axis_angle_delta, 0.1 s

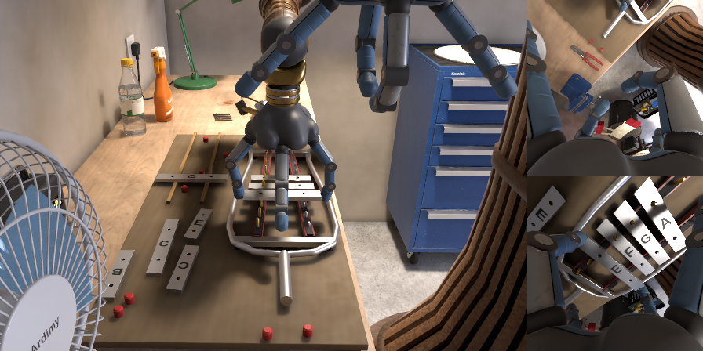R 513 133 71, 1 0 -100, -100 0 -1, 144, tips 0 -78 179, 146 0 158, 0 86 180, -146 0 158. L 416 414 338, 0 0 -100, 0 -100 0, 36, tips 0 28 163, 146 0 158, 0 -28 163, -146 0 157. Base. Camera 534 932 499, 1 -90 -44, -100 -1 0

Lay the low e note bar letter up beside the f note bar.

right position: 0.0 0.0 -0.6; gripper: 12.9; thumb: 0.0 1.5 -0.1; index: 0.1 0.0 0.0; middle: 0.0 -2.1 0.0; ring: -0.1 0.0 0.0
left position: 0.0 0.0 0.0; gripper: 3.6; index: 0.0 0.0 -0.1; middle: 0.0 -0.1 0.0; ring: 0.0 0.0 0.0
base: 0.0 0.0 0.0
